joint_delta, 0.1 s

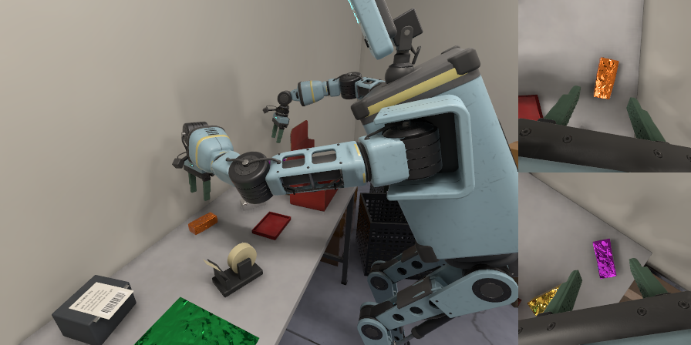R joints 129 41 -115 60 110 -65 -30, 681 -369 154, 23 13 -97, 69 -72 7, 72. L joints 103 23 -60 58 59 -101 103, 670 248 144, 7 8 -99, 96 -27 5, 71. Torso joints 393. Base. Camera 71 832 565, 47 -78 -41, -87 -49 -7

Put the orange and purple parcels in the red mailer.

R459439499371543443453500 L524445473400473509471500 B500500500
